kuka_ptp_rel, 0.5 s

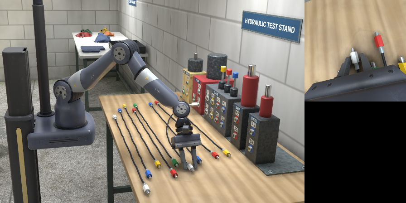R joints 39 61 64 -35 39 72, 508 -464 16, 4 -50 -87, -100 -7 -1, 33. Torso joints 515. Base. Camera 47 -1688 694, 23 92 -30, 97 -23 2

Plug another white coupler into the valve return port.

PTP_REL {A1 -0.04, A2 0.20, A3 -0.22, A4 0.02, A5 0.07, A6 -0.01}
GRIP(0.2)
